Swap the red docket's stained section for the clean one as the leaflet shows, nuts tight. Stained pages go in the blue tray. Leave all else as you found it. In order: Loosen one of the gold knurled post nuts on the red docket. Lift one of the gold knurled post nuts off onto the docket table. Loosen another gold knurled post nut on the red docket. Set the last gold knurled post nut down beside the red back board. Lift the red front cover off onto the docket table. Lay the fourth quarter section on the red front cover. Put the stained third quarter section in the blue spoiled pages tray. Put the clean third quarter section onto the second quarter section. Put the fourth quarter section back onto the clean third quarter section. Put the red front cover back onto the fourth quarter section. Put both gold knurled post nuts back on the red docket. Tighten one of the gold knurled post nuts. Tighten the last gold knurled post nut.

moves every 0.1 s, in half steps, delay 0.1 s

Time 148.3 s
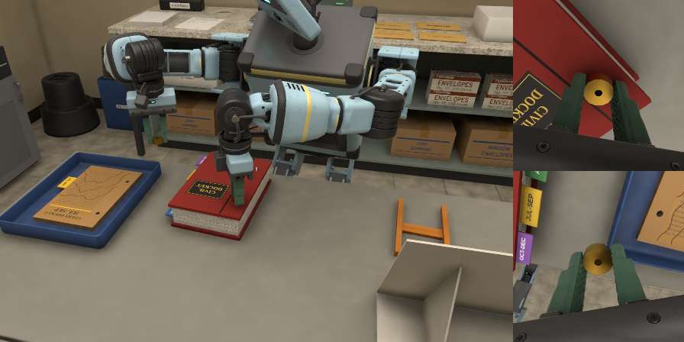C533 R435624482500600500403500477025e399594546 L487639441500600500516500401025e563593454

L500502500499608502500
L500502500500608500500
L500502500500610500500
L500502500499610502500e506500499
L500502500499608502500
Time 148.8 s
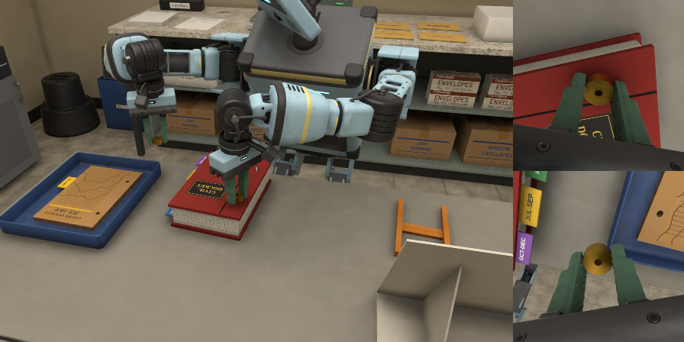C533 R435624482500600500403500477025e399594546 L487639441500600501423500436025e562595454

L500502500499608502500
L500502500499608502500
L500502500499610502500e501500498
L500502500499610502500
L500502500499608502500
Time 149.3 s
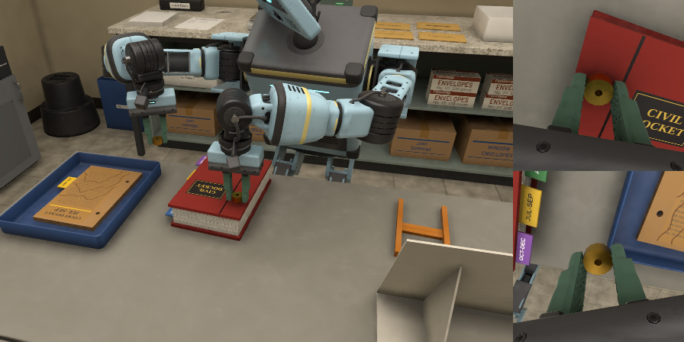C533 R435624482500600500403500477025e399593546 L487639441500600500406500533025e562595454

L500502500500608500500e500502500
L500502500500602500500
R500500500 L500502500500564500500
L500502500500522500500
hold
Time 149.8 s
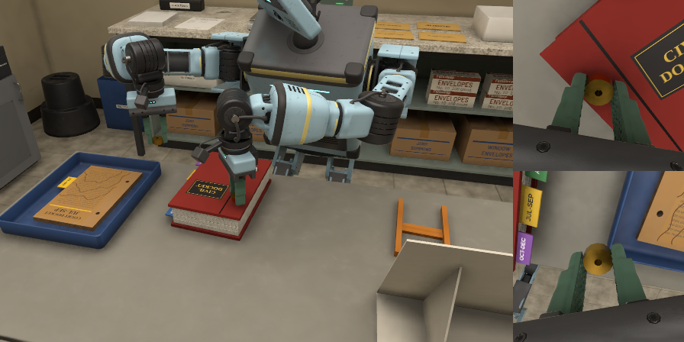C533 R435624482500600500403500477025e399593546 L487639441500600500466500594025e562595454

hold
L500502500500454500510
L500502500500408500508e503498500
L500500500500390500500
L500498500500390500500e504494501
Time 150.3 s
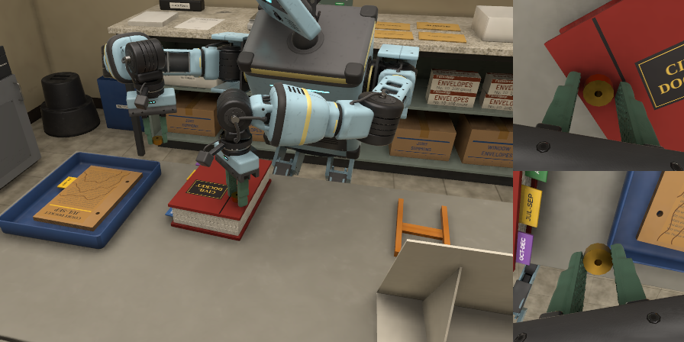C533 R435624482500600500403500477025e399594546 L487640441500600500438500579035e562596454

L498498499500390500500
L500500500500390500500
L500502500500392500500e503498500
L500500500500392500500
L500498500500392500500
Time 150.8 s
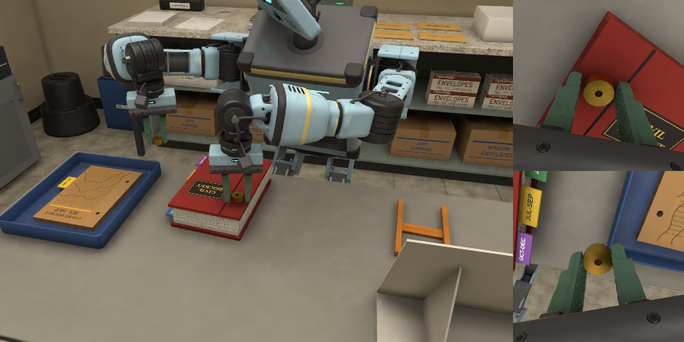C533 R435624482500600500403500477025e399594546 L487640441500600500401500487033e563595454

L500498500502392501500e503494500
L500500500502390501500
L500500500501390498500
L500502500501392498500e499494502
L500500500500392500500
